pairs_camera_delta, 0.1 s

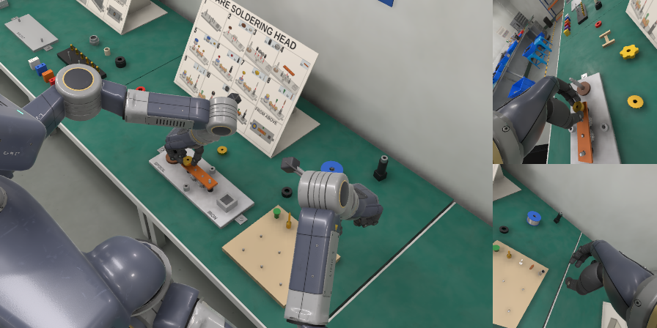R 198 118 1109, 0 67 74, 74 -50 45, 30, tips 15 24 124, 24 69 125, 6 69 125, -10 40 66, -22 39 59. L -146 -13 1405, -1 67 74, 88 36 -32, 18, tips 15 -29 124, 23 -63 125, 6 -62 125, -10 -43 56, -22 -42 51. Base. Camera 1097, 0 -67 -74

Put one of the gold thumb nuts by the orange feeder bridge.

R: position x=+0 y=+0 z=+0 grip=+1 thumb thumb_x=-1 thumb_y=+0 thumb_z=+0 index index_x=+0 index_y=+1 index_z=+0 middle middle_x=+0 middle_y=+1 middle_z=+0 ring ring_x=+0 ring_y=+0 ring_z=+0 little little_x=+0 little_y=+0 little_z=+0 | L: position x=-1 y=+1 z=+0 rotation rx=+0.0 ry=+0.9 rz=+1.2 grip=-15 thumb thumb_x=+0 thumb_y=-15 thumb_z=-4 index index_x=-1 index_y=+9 index_z=-3 middle middle_x=+0 middle_y=+5 middle_z=-2 ring ring_x=+0 ring_y=+0 ring_z=-1 little little_x=+1 little_y=+1 little_z=+0 | base forward=+0 left=+0 turn_left=+0.0
